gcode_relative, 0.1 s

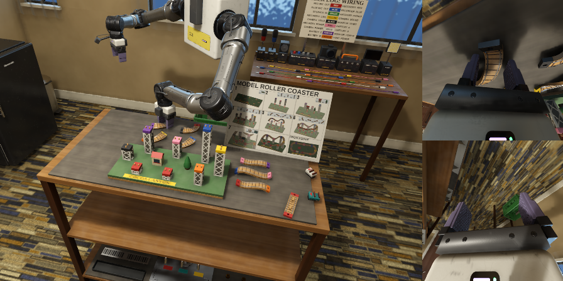R 385 -339 207, 0 0 -100, 0 -100 0, 94. L 348 139 28, 2 4 -100, -25 97 3, 50. Base. Camera 858 1213 782, -48 -65 -58, -83 56 6

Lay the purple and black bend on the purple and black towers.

T2 G91 G1 X0.0 Y0.0 Z0.0 A0.0 B0.0 C0.0 S41.3
